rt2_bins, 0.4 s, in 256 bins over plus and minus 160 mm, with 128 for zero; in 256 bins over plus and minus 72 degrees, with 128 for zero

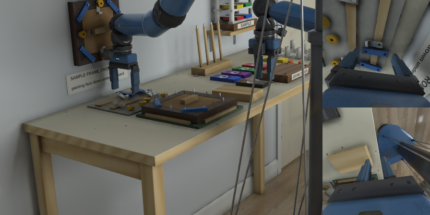R 239 -140 85, 0 0 -100, -99 -17 0, 32. L 641 137 41, 1 1 -100, 99 14 1, 92. Base. Camera -864 1221 500, 74 -61 -28, -65 -76 -6

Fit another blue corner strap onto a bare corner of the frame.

0 128 128 128 128 128 128 168 128 128 118 127 128 129 6 128 128 128
